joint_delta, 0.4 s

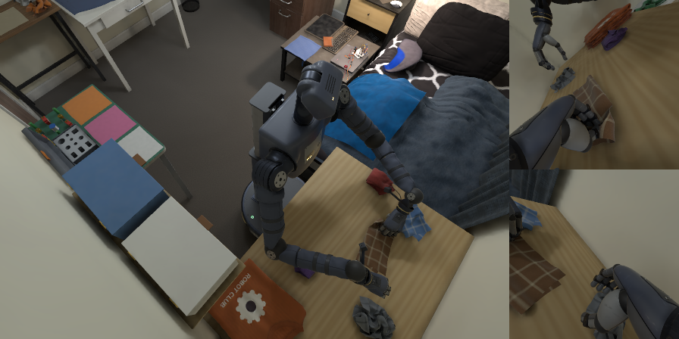R joints 28 29 -18 97 36 -71 1, 611 -234 98, 10 3 -99, 94 34 10, 50, tips 15 14 124, 21 79 125, 4 79 125, -13 80 122, -27 82 109. L joints 43 19 -48 66 81 -66 -65, 560 42 -6, 1 -12 -99, -5 99 -12, 0, tips 15 -45 120, 21 -58 124, 4 -57 123, -12 -57 122, -28 -59 109. Torso joints 720. Base. Camera 301 -566 1310, -29 33 -90, 79 62 -3

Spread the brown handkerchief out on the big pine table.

R500500500501500500500501t500499500i500500500m500500500r500500500l500500500 L510504498519494486528501t503479489i499516494m500508497r500503500l500503500 B500500500
